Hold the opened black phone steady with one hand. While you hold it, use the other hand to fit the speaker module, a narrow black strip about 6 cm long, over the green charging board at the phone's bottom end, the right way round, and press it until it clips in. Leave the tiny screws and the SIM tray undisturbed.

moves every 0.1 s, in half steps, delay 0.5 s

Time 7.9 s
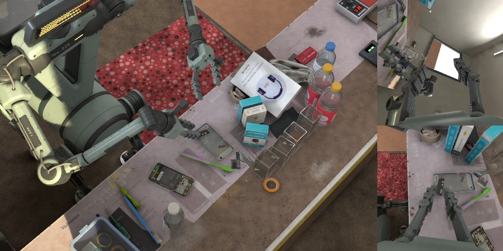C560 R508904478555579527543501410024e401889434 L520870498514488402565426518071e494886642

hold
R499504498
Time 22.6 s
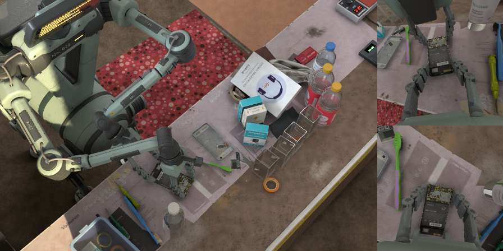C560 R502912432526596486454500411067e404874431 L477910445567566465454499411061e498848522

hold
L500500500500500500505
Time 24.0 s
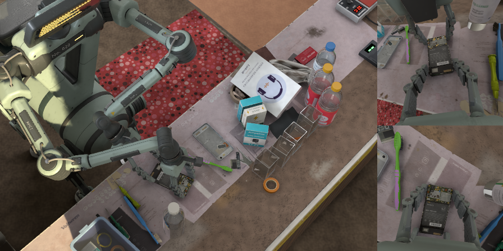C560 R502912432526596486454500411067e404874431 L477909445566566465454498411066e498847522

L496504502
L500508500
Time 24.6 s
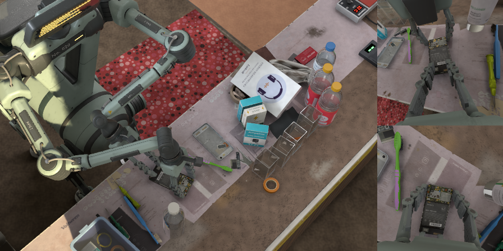C560 R502912432526596486454500411067e404874431 L476908446568564464454499411024e497847521

L500516500
hold
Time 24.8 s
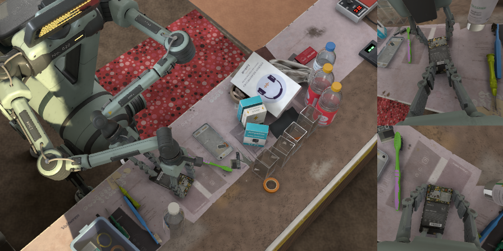C560 R502912432526596486454500411067e404874431 L476909446568564464454499411024e497848521

L500518500
hold
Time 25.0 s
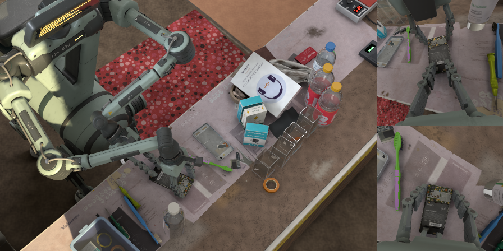C560 R502912432526596486454500411067e404874431 L476910446568564464454499411024e497848521

hold
L500508500
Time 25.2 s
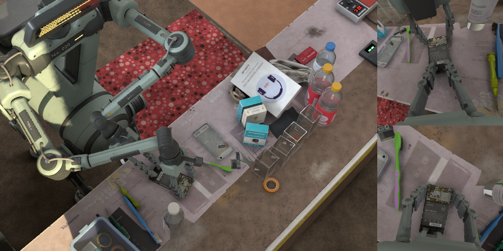C560 R502912432526596486454500411067e404874431 L476910446569563464454499411024e497848520

R500500500500500500510 L500496500502500504507e502488504
R500500500500500500507 L496484506
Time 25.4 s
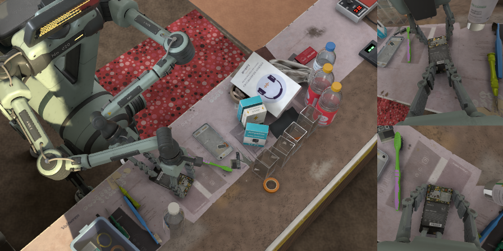C560 R502912432526596486454500411067e404874431 L476910446569563464454499411024e497848520

R500500500500500500512 L492472515500500500518
R500498500 L489472523
R500492500 L485474525500500500528
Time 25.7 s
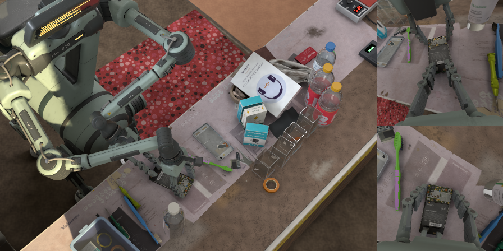C560 R502912432526596486454500411067e404874431 L476910446569563464454499411024e497848520

R500476500 L484476527e497468508
R499458498 L484476527500500500517e491454509
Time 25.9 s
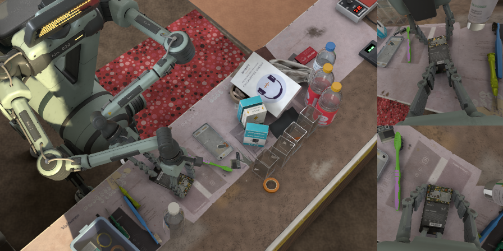C560 R502912432526596486454500411068e404874431 L476908447568564464454499411024e497846521

R496438497 L484476527e491458509
R491428495 L484476527500500500516e491462509
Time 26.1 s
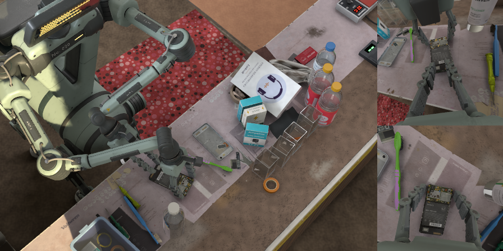C560 R502912432526596486454500411077e404874431 L474905449568564464454499411035e497844522

R480426492 L484476527e487452511
R472430489 L484476527501500502511e484450512
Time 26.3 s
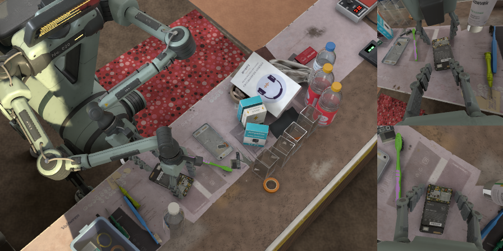C560 R502909432526596486454500411080e404872431 L472903452568564464454499411054e497841523

R476446492 L488482521e490466511
R483464493 L494488514
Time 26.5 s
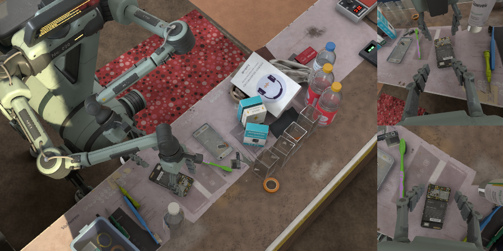C560 R501903432526596486454500411080e404869431 L471900455568564464454499411064e496836524

R493484495
R499494498
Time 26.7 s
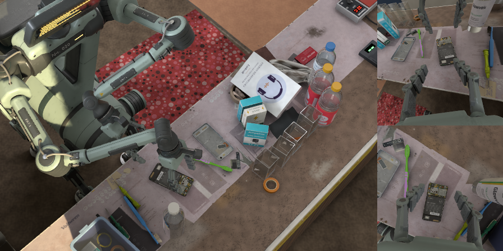C560 R499894431526596486454500411079e404865431 L469897458568563463454499411075e495831525

hold
hold
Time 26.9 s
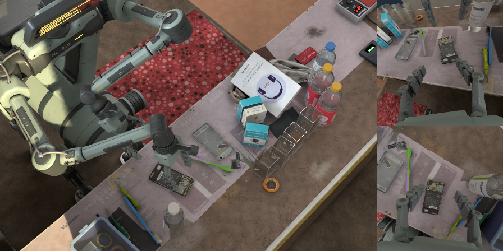C560 R496888430526595486454500411079e402862430 L467895461568564464454499411081e494827527

R500502500
hold
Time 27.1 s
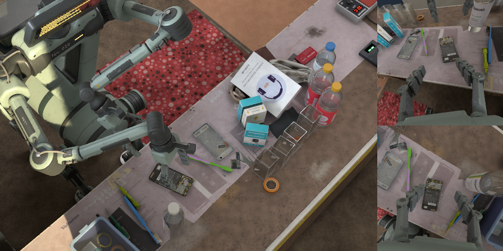C560 R495885430526596486454500411079e402861429 L467894462568564464454499411081e494826527

hold
hold
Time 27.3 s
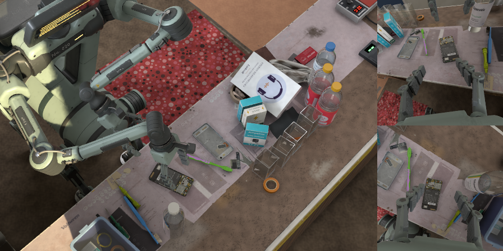C560 R495885430526596486454500411079e402861429 L467894462568564464454499411081e493826527

hold
hold
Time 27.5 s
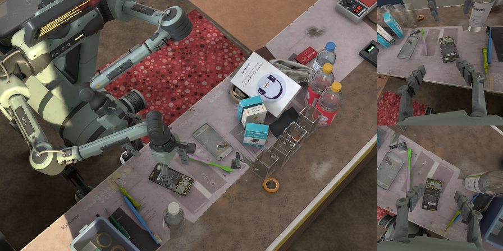C560 R495885430526596486454500411079e402861429 L467894462568564464454499411081e493826527

hold
hold
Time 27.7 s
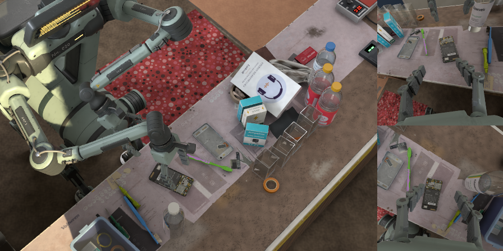C560 R495886430526596486454500411080e402861429 L467894462568564464454499411081e493826527

hold
hold
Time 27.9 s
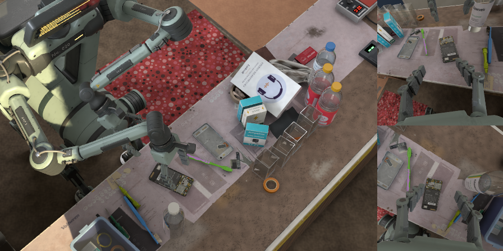C560 R495886430526596486454500411080e402861429 L467894462568564464454499411081e493826527

done
